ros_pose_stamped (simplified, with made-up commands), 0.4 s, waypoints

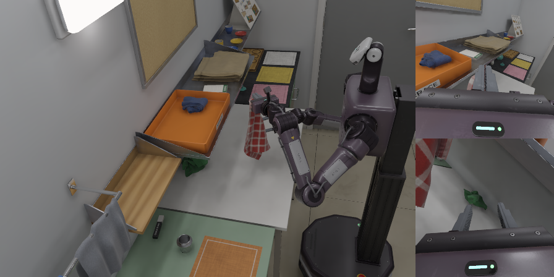R 533 -93 202, 90 43 -12, 39 -62 68, 50. L 516 81 489, 56 -82 -10, -83 -56 0, 2. Base. Camera 258 1483 1324, 27 -76 -59, -96 -28 -8
right_pose: {position: {x: 0.5326, y: -0.0926, z: 0.2024}, orientation: {x: 0.619, y: 0.422, z: 0.654, w: 0.102}}
right_gripper: {position: 0.0496}
left_pose: {position: {x: 0.5163, y: 0.0809, z: 0.4892}, orientation: {x: 0.658, y: -0.346, z: 0.592, w: 0.313}}
left_gripper: {position: 0.0019}
base: {forward: 0.0000, left: 0.0000, turn_left: 0.000}

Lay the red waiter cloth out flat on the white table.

right_pose: {position: {x: 0.5288, y: -0.0878, z: 0.2080}, orientation: {x: 0.591, y: 0.428, z: 0.684, w: -0.002}}
left_pose: {position: {x: 0.5155, y: 0.0814, z: 0.4895}, orientation: {x: 0.633, y: -0.385, z: 0.573, w: 0.350}}
left_gripper: {position: 0.0000}
base: {forward: 0.0001, left: 0.0000, turn_left: 0.000}
